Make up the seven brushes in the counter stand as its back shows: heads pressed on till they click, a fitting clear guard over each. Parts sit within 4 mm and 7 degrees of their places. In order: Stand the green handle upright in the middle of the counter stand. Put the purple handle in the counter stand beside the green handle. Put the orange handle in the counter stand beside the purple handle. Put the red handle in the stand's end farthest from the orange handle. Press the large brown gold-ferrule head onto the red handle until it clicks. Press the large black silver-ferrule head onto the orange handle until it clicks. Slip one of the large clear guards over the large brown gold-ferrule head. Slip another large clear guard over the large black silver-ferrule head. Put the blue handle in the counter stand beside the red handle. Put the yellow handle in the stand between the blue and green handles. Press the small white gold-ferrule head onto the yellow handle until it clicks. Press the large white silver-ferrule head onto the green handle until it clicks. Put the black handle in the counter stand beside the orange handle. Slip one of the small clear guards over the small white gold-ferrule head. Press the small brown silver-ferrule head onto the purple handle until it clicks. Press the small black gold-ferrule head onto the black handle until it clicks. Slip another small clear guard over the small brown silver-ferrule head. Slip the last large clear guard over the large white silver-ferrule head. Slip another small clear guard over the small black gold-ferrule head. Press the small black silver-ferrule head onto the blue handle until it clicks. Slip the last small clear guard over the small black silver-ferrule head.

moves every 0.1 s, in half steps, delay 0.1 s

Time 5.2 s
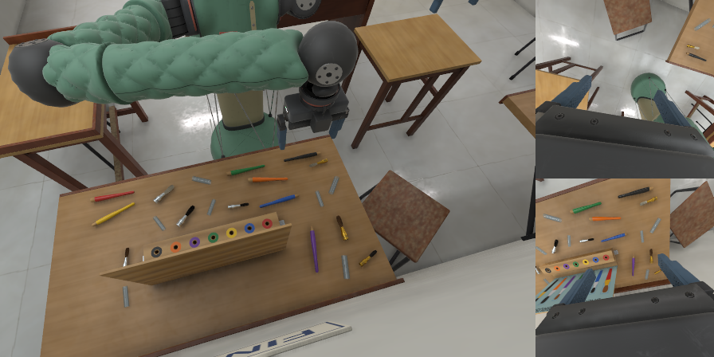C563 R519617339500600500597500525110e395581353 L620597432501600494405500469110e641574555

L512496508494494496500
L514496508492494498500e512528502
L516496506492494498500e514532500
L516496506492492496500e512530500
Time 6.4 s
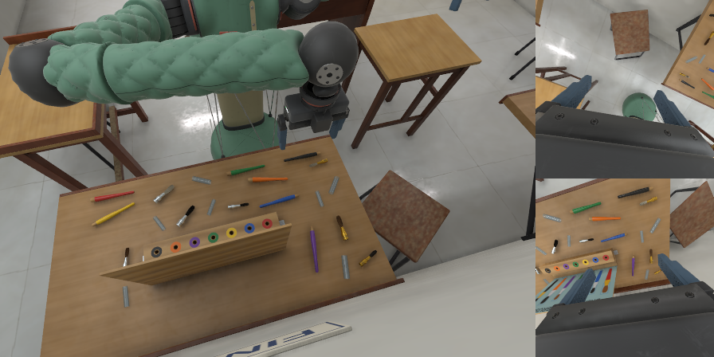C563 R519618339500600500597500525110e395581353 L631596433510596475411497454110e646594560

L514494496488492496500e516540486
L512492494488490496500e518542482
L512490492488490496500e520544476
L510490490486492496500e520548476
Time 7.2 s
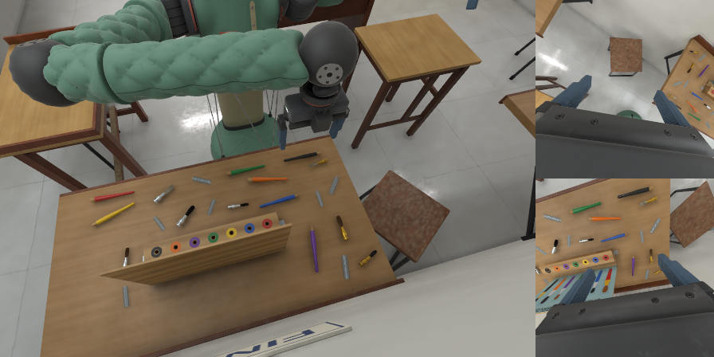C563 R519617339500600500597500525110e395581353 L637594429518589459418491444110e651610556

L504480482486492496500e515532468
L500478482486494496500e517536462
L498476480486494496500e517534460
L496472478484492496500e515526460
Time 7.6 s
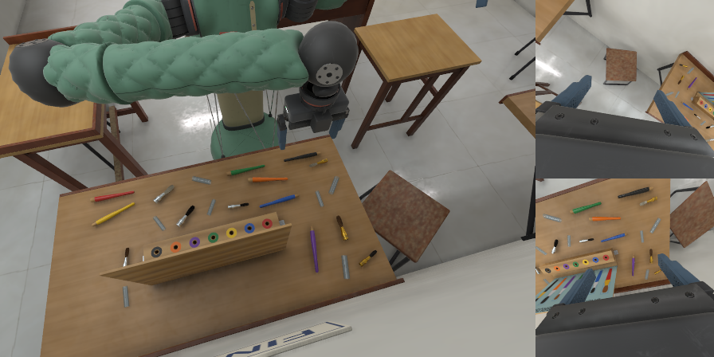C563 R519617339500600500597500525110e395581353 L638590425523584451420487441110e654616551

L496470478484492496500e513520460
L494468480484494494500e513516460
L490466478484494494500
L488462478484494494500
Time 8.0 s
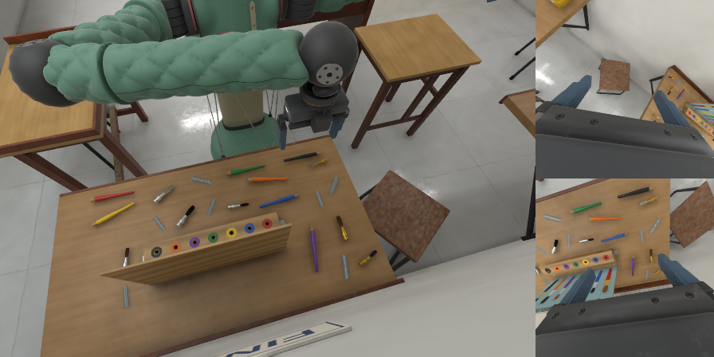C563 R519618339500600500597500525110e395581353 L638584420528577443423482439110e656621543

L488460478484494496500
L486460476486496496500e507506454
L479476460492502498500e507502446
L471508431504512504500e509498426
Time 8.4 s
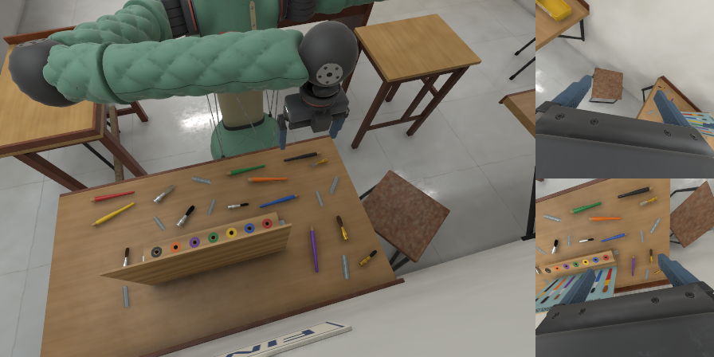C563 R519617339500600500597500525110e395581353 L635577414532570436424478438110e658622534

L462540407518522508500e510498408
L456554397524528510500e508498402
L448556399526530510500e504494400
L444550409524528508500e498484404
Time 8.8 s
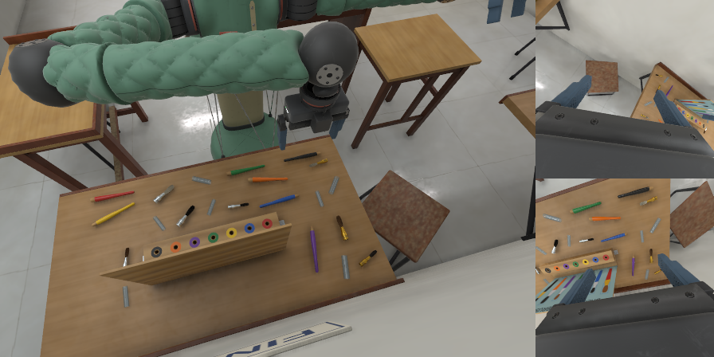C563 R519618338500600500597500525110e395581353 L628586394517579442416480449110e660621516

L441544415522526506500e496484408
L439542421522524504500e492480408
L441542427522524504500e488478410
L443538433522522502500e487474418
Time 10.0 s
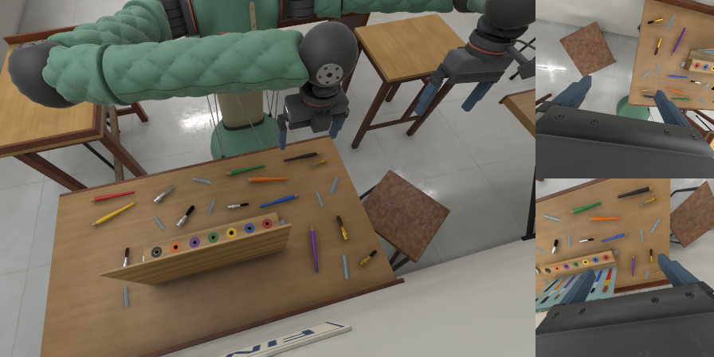C563 R519617339500600500597500525110e395580353 L595611353496598482401493484110e652603469

L468514475512508496500e475472452
L470514479512508496500e475474454
L476510482510508498500e477478460
L478508482508506498500e479480464
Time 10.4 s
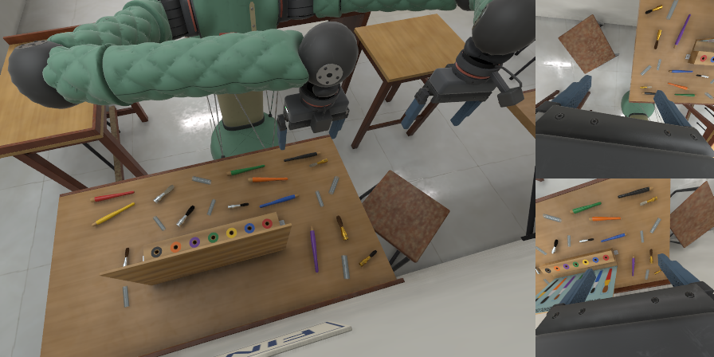C563 R519618339500600500597500525110e395580353 L589615347497600492401496490110e647596460

L480506484506506498500e479482464
L482506488506504498500e479482466
L486504490506504498500e481486470
L488502492506504496500e484490472
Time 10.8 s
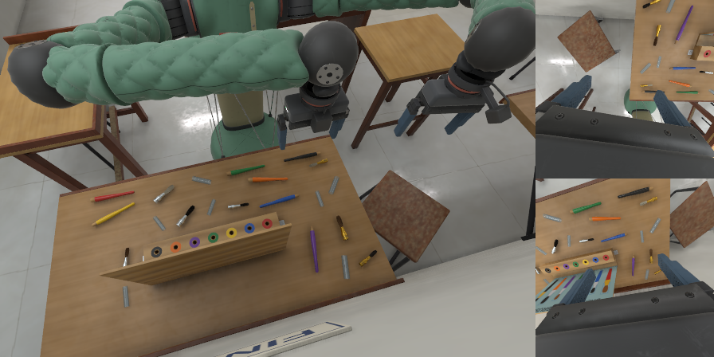C563 R519618339500600500597500525110e395580353 L585617344498600497400498494110e643591455

L490502496e486494474
L492500496502500498500e490496482
L494498498502500500500
hold
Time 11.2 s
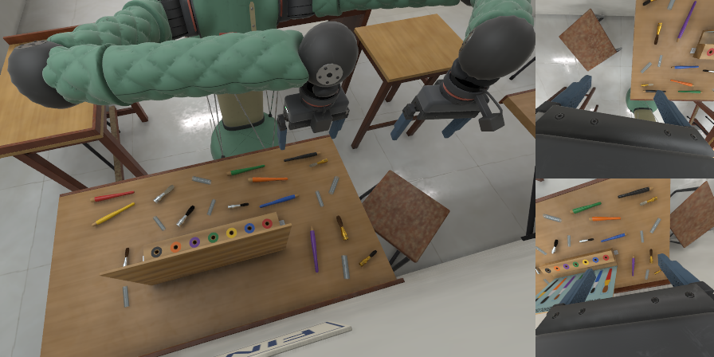C563 R519618339500600500597500525110e395580353 L584618342500600500400500495110e641589453

hold
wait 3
L496494504
L496492506
hold
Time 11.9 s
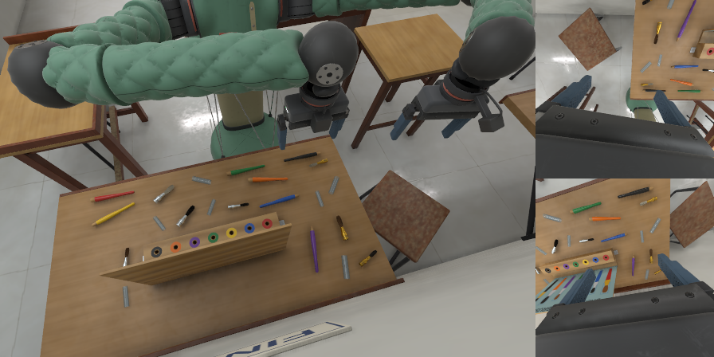C563 R519617339500600500597500525110e395580353 L584618342500600500400500495110e641588452

L496496502
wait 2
R496498502500502500460 L494498500500500500460
R494500504500504500460 L490504496498500500460
R484508508500512498460 L474520484496500498460
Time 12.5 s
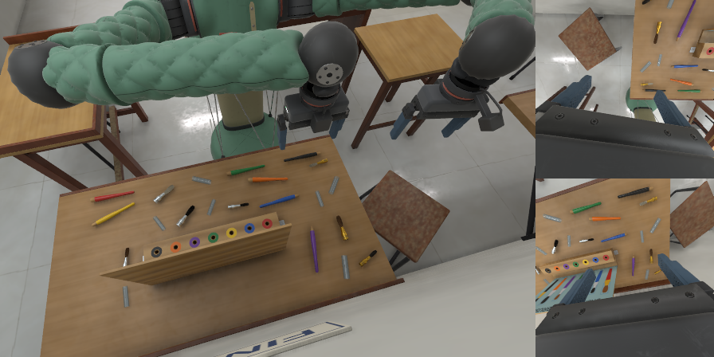C563 R519618339499600500597500525110e395580353 L583618342500600500400500495110e641588452

R476518512502522496460 L457536471492500498460
R464528515502530494464 L441554457490502498460e477514448
R458534517502536492500 L433564449490502500500
R456538519504538494500 L431568451490500500500
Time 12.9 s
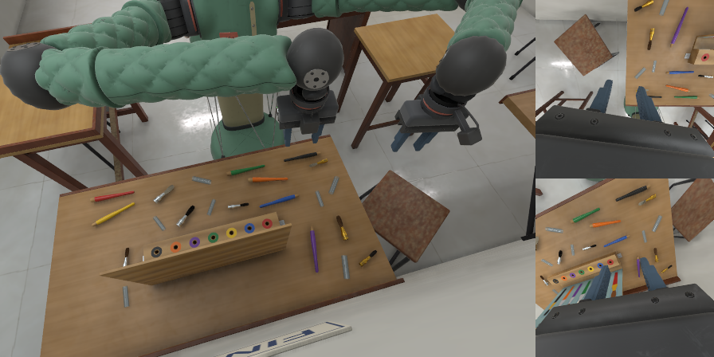C563 R515622341502600501599498510042e388582354 L576626336500600495400500496032e638590447

R456542521504538494500 L433572453490500500500
R454544523504538494500e448526503 L435572453490500500500e469528439
R450546523506538494500e444526505 L433574451490500500500e463526437
R448548523506536494500 L435574453490500498500
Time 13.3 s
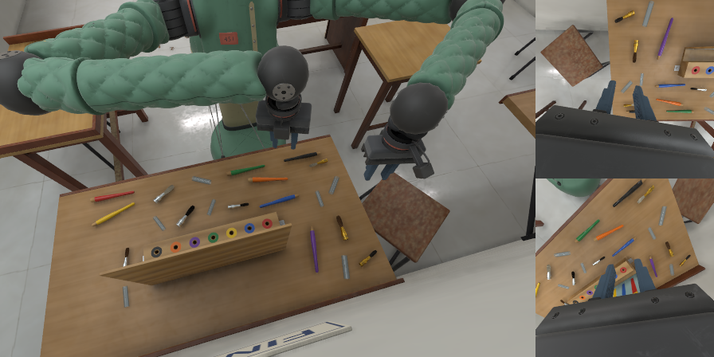C563 R506631345507600502598493482034e376586355 L562641325500599489400500496032e633595436

R446554523506536494500 L435576453490500498500
R448556523506538494500 L439578455490500500500
R448558523508538494500 L439580457490500500500e461542441
R448558523508538496500 L443582459490500500500e459538443
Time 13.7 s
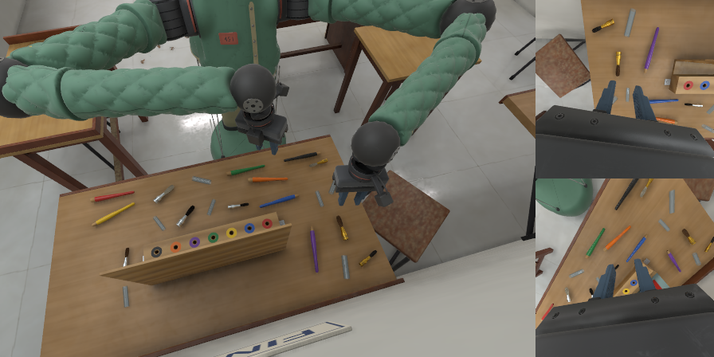C563 R495643349512599503589490455034e363592357 L548658315501598482400500496032e626601424

R448558523508536496500 L445582461490500500500e457544443
R450562523508536496500 L451584463490500500500e459550447
R452564523508536496500 L455580467492500500500e461548453
R454562523508536496500 L468564477494500500500e467538463
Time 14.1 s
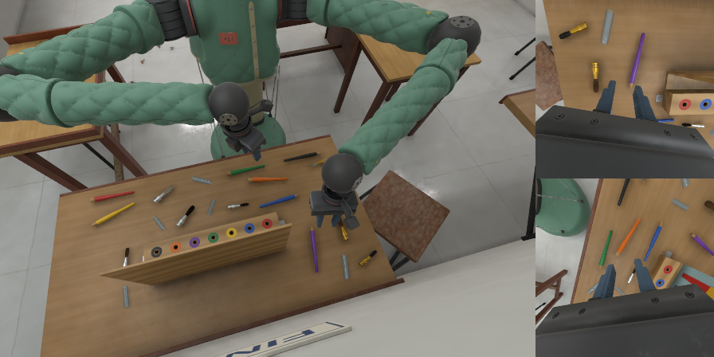C563 R484657354517598505573491432034e349599361 L537677306501597476400500496032e619608414

R452566523510538496500e450542519 L480550486496500500500
R456566521510538496500e452540519 L494526496496500500500
R460564521510536496500e456542519 L498508500
R462568521510534496500e458546519
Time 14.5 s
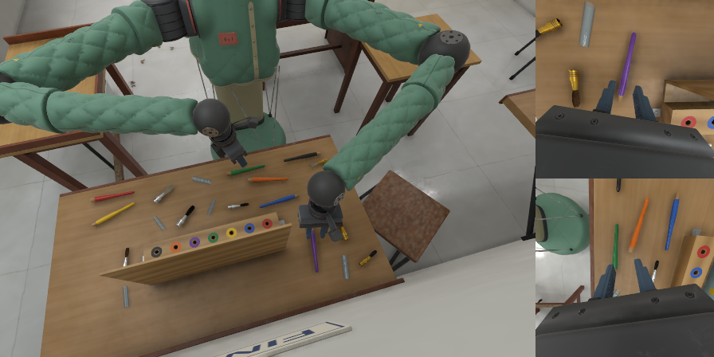C563 R473673358522597506548495413034e335609367 L532689302502596472400501496032e615613410

R466564517510532496500e466544517
R476554512508524498500e476534510
R486540508504516498500
R494522506502508500500
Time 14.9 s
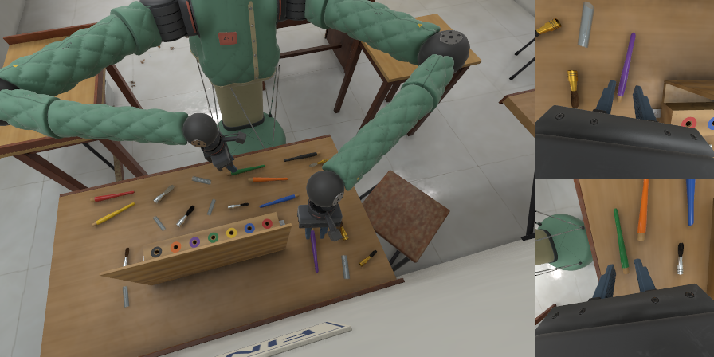C563 R467685361526596508530499405034e329614370 L532689302502596472400500496032e615613410

R498508504
hold
hold
hold
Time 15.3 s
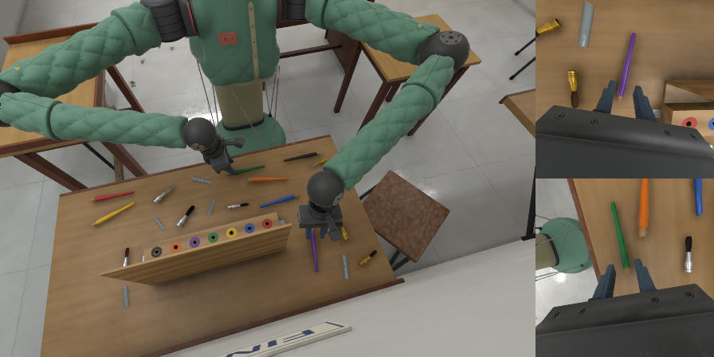C563 R466688361527596508527500404034e328616371 L532689302501596472400500496032e615613410

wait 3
L502498504
R504496504 L506498504
R504494506
R504494504
hold
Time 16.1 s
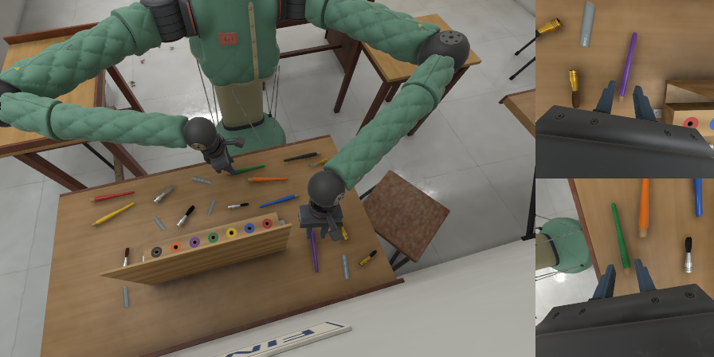C563 R466688362526596508527500404034e328616370 L532689302501596472400500496032e615613410

hold
hold
R502502502
R502508502
R500522502
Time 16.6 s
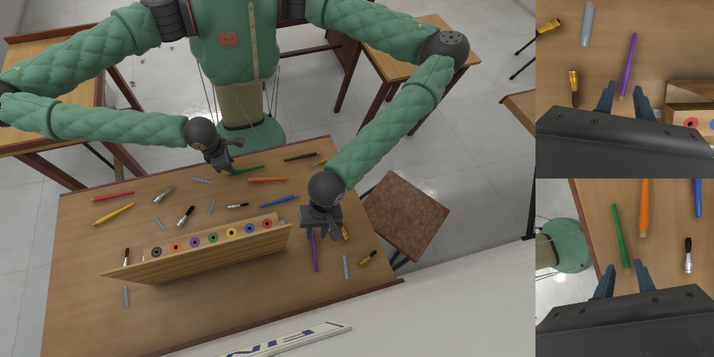C563 R466689362527596508527500404034e328616370 L532689302502596472400500496032e615613410

R500536502
R500540502
R502536502
R502522502e510510492
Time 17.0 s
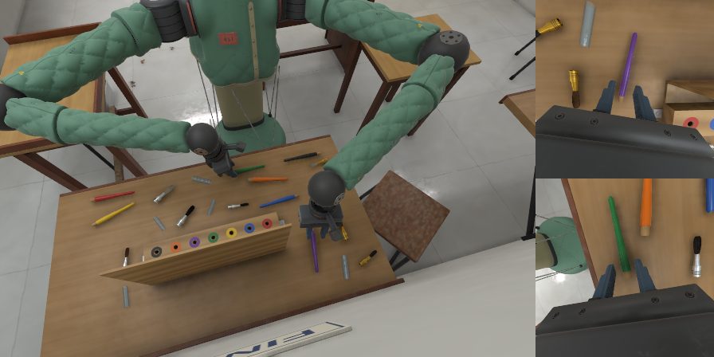C563 R466695362526596508527500404034e328620370 L532689302502596472400500496032e615613410

R502508504
hold
R500498502
R500498502500500500466
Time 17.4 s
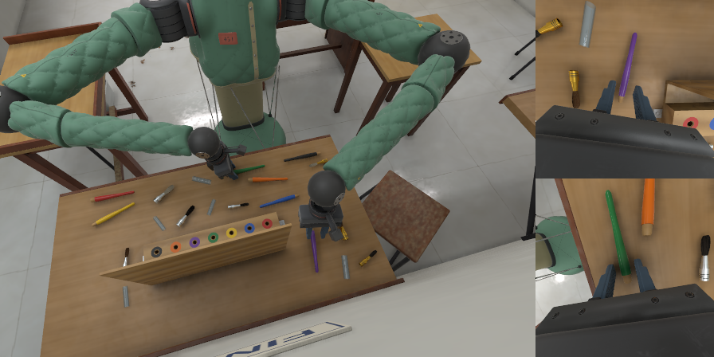C563 R466699362526596508527500404034e329620369 L532689302501596472400500496032e615613410

hold
hold
hold
hold
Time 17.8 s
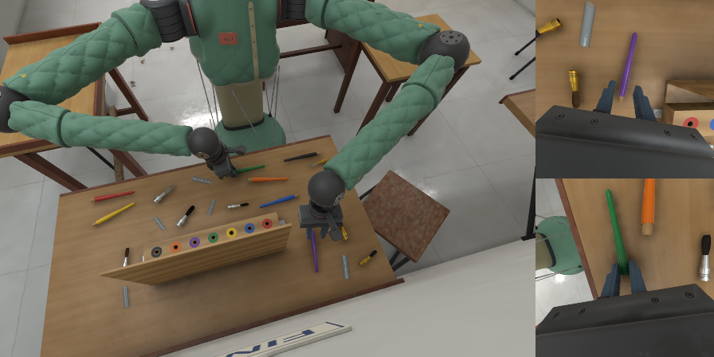C563 R466699362527596508527500404016e329620369 L532689302502596472400500496032e615613410

hold
R502494502
R502490502
R502480500502506496500
R502472498506512492500
R502470496512520488500
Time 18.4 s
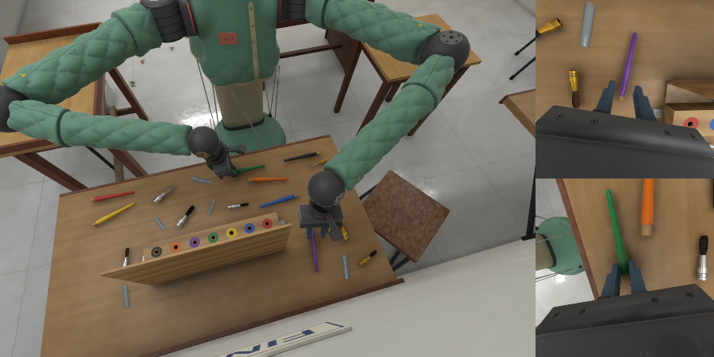C563 R466697361528596508525501403016e328620370 L532689302501596472400500496032e615613410

R502472494514526486500
R504476494516528484500
R506476494518528482500
R504478492518530482500e478516518
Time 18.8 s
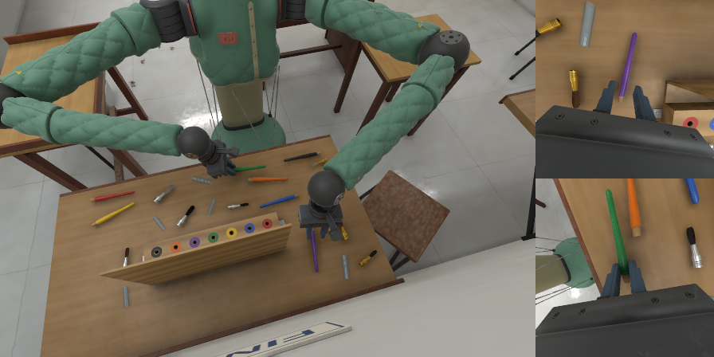C563 R467692360539592511509508401016e323622374 L532689302502596472400500496032e615613410

R504478492518530482500e478512518
R504478492520530482500e478516518 L502496502
R504478492520530482500e478516518
R504480490520528484500
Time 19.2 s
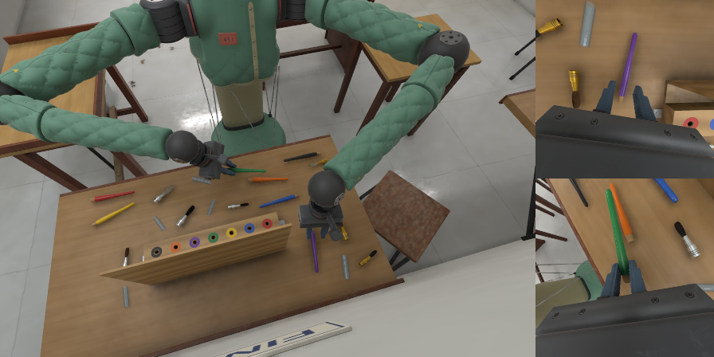C563 R468687358553584513489522403016e317624379 L532689302501596472400500496032e615613410

R504478492520528484500
R504478490520528482500
R504478490520528482500
R504480490522528484500
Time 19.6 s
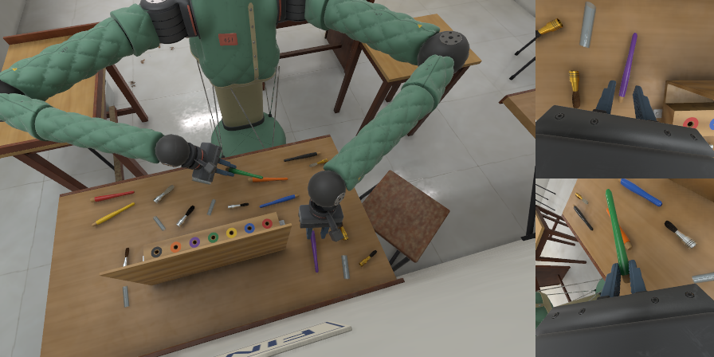C563 R468683355566574512473539412016e311627384 L532689302501596472400500496032e615614410

R502480490522528484500
R502480490522528484500
R502480490522528484500
R502480490524526482500e492510510
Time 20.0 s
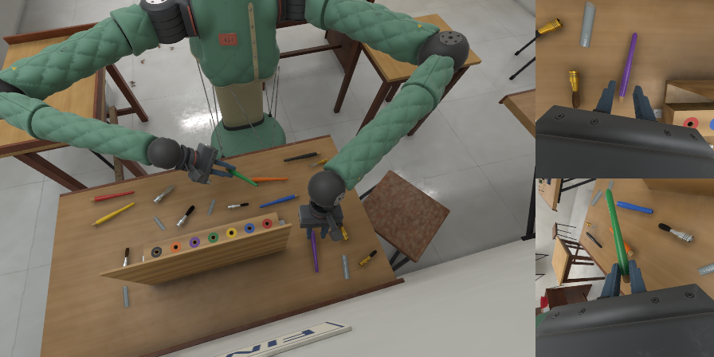C563 R468680353577563509462556427016e307629388 L532689302501596472400500496032e615614410

R502480488524526482500
R502480488522526484500
R502482488524526484500
R502480488524526484500
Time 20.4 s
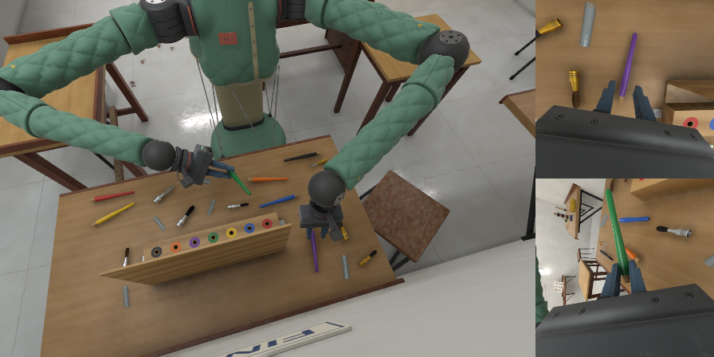C563 R468676350585552503457573446016e304630392 L532689302501596472400500496032e615613410

R502480488524526484500
R502482488524526484500
R500482486526526482500
R500482486526524482500
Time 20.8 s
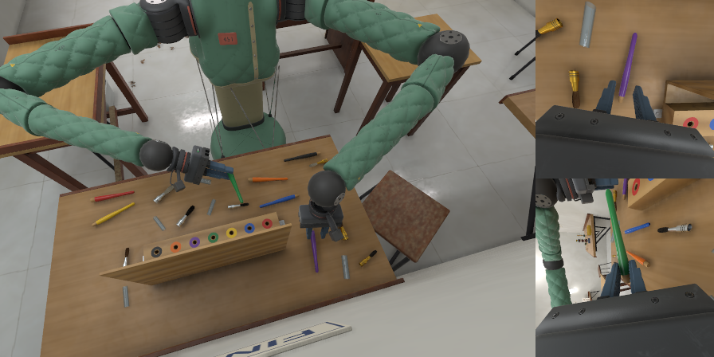C563 R468673347591542494459586468016e302631394 L532689302501596472400500496032e615613410

R500482486524524484500
R500482486524524484500
R500484486524524484500
R500484488524522484500
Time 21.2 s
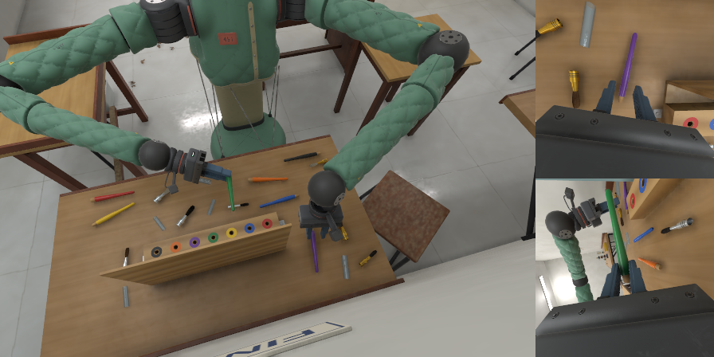C563 R468669343594531484467594492016e300630396 L532689302502596472400500496032e615613410

R502484488524522484500
R502484486524522484500
R500482486526524484500e518456484
R500484486526524484500e518468484
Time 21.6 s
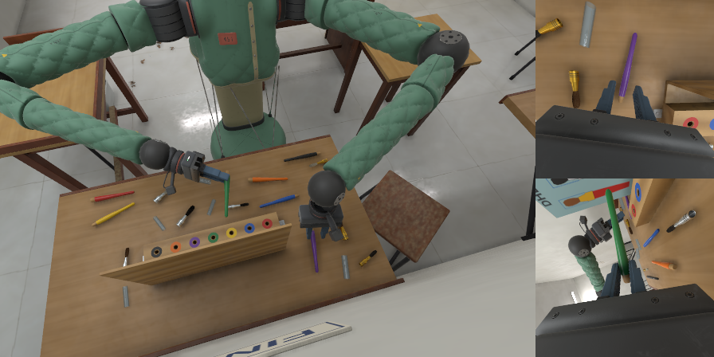C563 R467667339594523474480597514016e301620396 L532689302502596472400500496032e616613410

R498486484526524484500
R498486484526522484500
R498486484526524482500
R498486484526524482500
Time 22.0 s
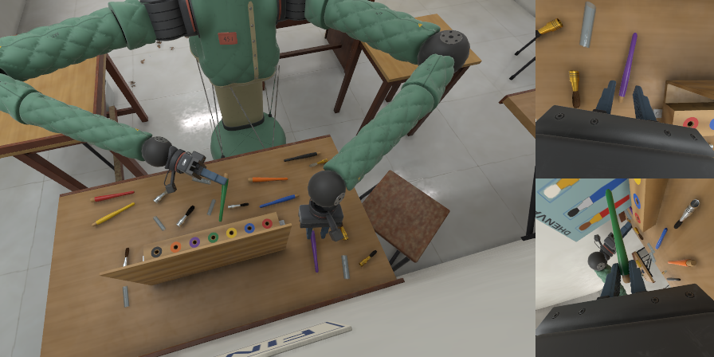C563 R466664335591518462496594535016e303614394 L532689302501596472400500496032e615613410

R498486484524524482500
R496486482524524482500
R496488480526524482500e510516486
R496488480526524482500
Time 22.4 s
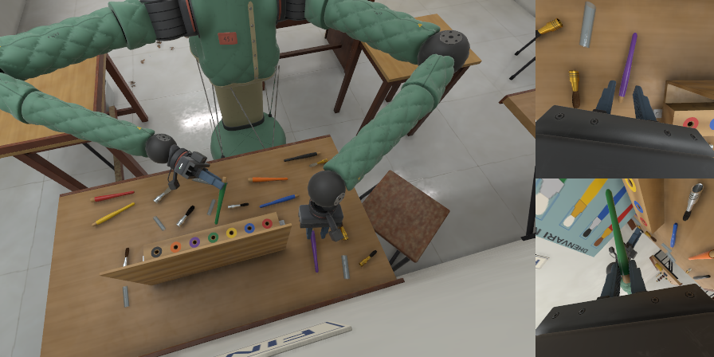C563 R465662331585514449517585551016e305612393 L532689302501596472400500496032e615613410

R494488482524524482500
R496486482522524482500
R496488480524526482500
R496490480524526482500
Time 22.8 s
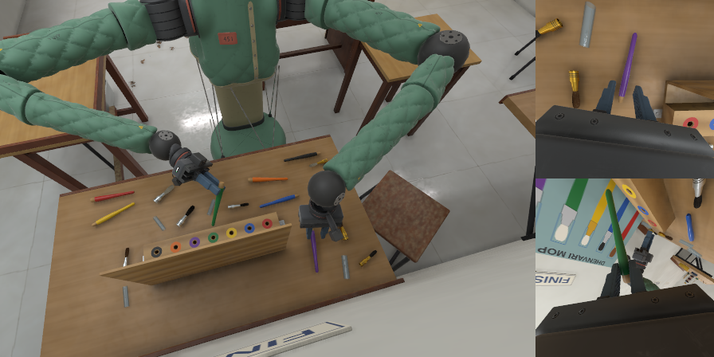C563 R464660326577513437538570560016e306614391 L532689302502596472400500496032e615613410

R494490480522526482500
R494490478522526482500e524496476
R494490478520526482500e526490474
R494490478520528482500
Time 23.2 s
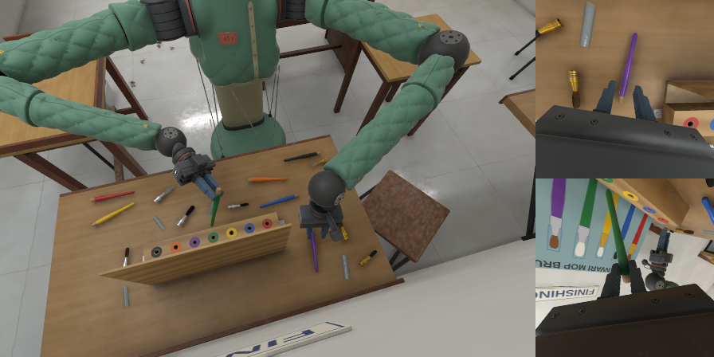C563 R463659321566515426558553562016e309613388 L532689302502596472400500496032e615613410

R492492480520530482500
R492494478518530482500
R494492478518530482500
R492492478518530484500e533494469
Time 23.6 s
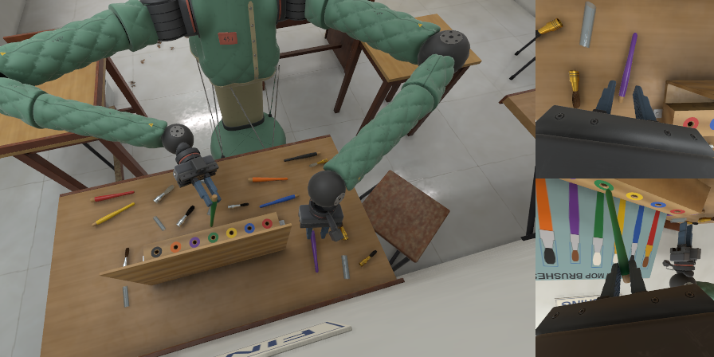C563 R461658316551518416577535554016e313612383 L532689302502596472400500496032e615613410

R492492478516532484500e541492465
R492494478514532484500e541494465
R494494478514532484500
R492494476512534484500
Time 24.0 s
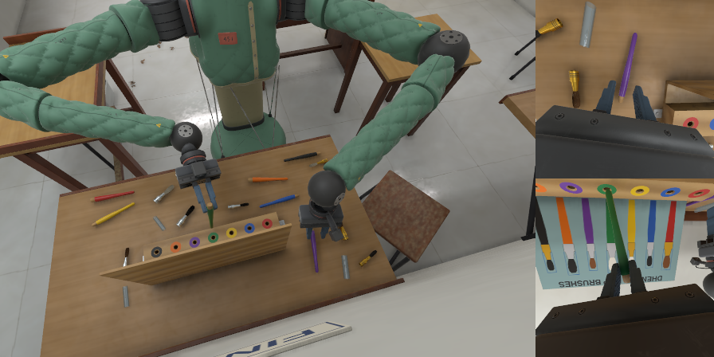C563 R459657311534524409591518538016e320611378 L532689302502596472400500496032e615613410

R492494476510536486500
R492494478508536488500e551498461
R492496478506534488500e547496465
R494498478504528490500
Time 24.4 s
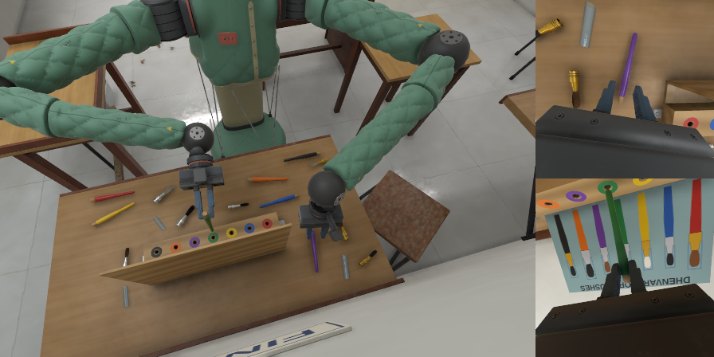C563 R457657305512529405599506515016e328610371 L532689302502596472400500496032e615613410

R494502480504520494500
R498500488
R500498494500504498500
hold
